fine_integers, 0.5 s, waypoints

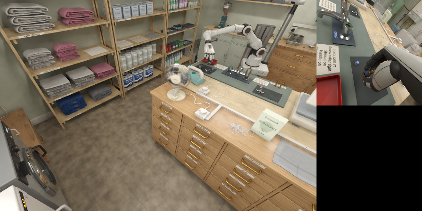R 473 -517 943, -1 1 -100, 86 50 0, 24, tips 21 43 176, 33 88 178, 9 88 178, -14 61 79, -31 60 72. Base. Camera 2167 -426 1662, -69 -29 -66, -40 91 2
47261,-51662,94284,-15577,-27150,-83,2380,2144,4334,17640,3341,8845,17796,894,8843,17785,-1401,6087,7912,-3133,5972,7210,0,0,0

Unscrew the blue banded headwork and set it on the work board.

46932,-53554,90707,-19685,-24529,48,891,2273,6479,17028,3155,7737,17468,866,7906,17390,-1427,6085,7908,-3063,5938,7244,-5,-6,-1
